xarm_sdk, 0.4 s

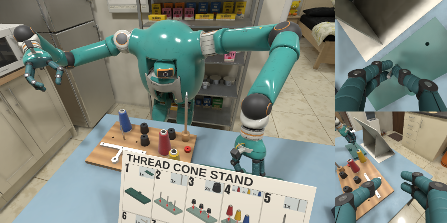R 556 -264 1127, 48 69 -53, 82 -57 0, 34, tips 0 -26 146, 12 25 147, -12 25 147. L 592 423 899, 31 7 -95, -58 -77 -24, 0, tips 0 10 146, 12 -5 145, -12 -10 147. Base. Camera 962 313 1409, -75 -27 -60, -30 95 -4
right.set_servo_cartesian([555.7, -264.0, 1127.4, 179.8, -57.7, 55.6])
right.set_gripper_position(230)
right.move_thumb(0.0, -26.3, 145.9)
right.move_index(11.5, 25.0, 146.5)
right.move_middle(-11.5, 24.8, 146.6)
left.set_servo_cartesian([591.5, 423.3, 899.0, -165.5, -11.5, -40.0])
left.set_gripper_position(1)
left.move_thumb(0.0, 9.7, 145.6)
left.move_index(11.5, -5.2, 145.4)
left.move_middle(-11.5, -9.7, 147.4)
base.move(0.0, 0.0, 0.0)

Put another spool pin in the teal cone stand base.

right.set_servo_cartesian([555.6, -264.1, 1127.2, 179.8, -57.7, 55.6])
right.move_thumb(0.0, -26.3, 146.0)
right.move_index(11.5, 24.6, 146.9)
right.move_middle(-11.5, 25.1, 146.9)
left.set_servo_cartesian([591.5, 423.4, 899.2, -165.5, -11.2, -40.0])
left.set_gripper_position(116)
left.move_thumb(0.0, 18.2, 145.6)
left.move_index(11.5, -16.1, 146.4)
left.move_middle(-11.5, -18.1, 147.4)
